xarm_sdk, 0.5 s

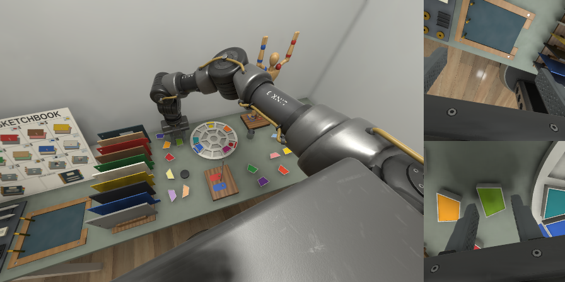R 602 -82 42, 0 0 -100, -12 -99 0, 41. L 456 440 310, 0 0 -100, 0 -100 0, 110. Base. Head -25 53. Camera 117 -31 638, 54 -25 -80, -42 -91 0
right.set_servo_cartesian([601.8, -82.4, 41.7, -180.0, 0.1, -6.9])
right.set_gripper_position(317)
left.set_servo_cartesian([456.0, 439.6, 309.7, -180.0, 0.0, 0.0])
left.set_gripper_position(850)
base.move(0.0, 0.0, 0.0)
head.move(-24.9, 53.1)

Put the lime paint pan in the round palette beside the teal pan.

right.set_servo_cartesian([603.0, -81.1, 21.7, -180.2, -0.2, -6.3])
right.set_gripper_position(201)
left.set_servo_cartesian([455.9, 439.7, 309.7, -180.0, 0.0, 0.0])
head.move(-24.8, 53.1)
